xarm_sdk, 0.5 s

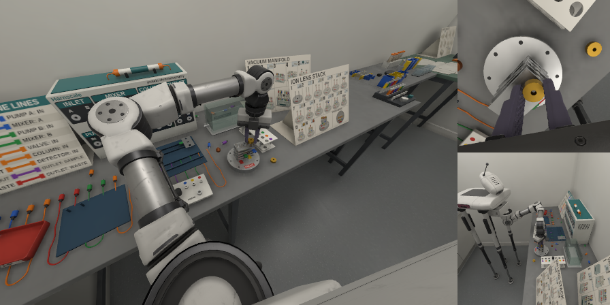R 663 -225 116, 0 0 -100, -42 -91 0, 23. Base. Camera 248 -21 506, 67 -18 -71, -26 -96 0
arm.set_servo_cartesian([663.2, -224.9, 115.8, 179.9, 0.1, -25.0])
arm.set_gripper_position(181)
base.move(0.0, 0.0, 0.0)

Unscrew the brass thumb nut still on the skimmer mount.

arm.set_servo_cartesian([663.2, -225.0, 114.9, 179.9, 0.1, 41.3])
arm.set_gripper_position(2)
base.move(-0.1, 0.0, 0.0)
